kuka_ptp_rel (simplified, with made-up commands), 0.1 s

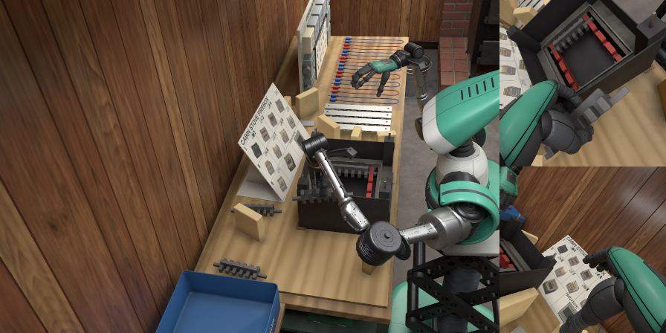R joints 25 48 53 124 99 -97 -8, 362 -362 314, 47 33 -82, 68 46 57, 96, tips 15 -12 123, 21 106 124, 4 106 125, -13 107 122, -28 104 102. L joints 112 45 -75 95 114 -101 -32, 448 154 240, -4 36 -93, 1 93 36, 20, tips 16 -33 122, 20 -70 125, 4 -67 124, -12 -72 122, -27 -70 109. Torso joints 226. Base. Camera 258 1339 1360, 26 -73 -63, -96 -25 -11

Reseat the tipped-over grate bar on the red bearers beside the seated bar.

L: PTP_REL {A1 -1.97, A2 1.60, A3 -0.33, A4 1.22, A5 -1.37, A6 1.41, A7 -1.29}
L: GRIP(5.3)
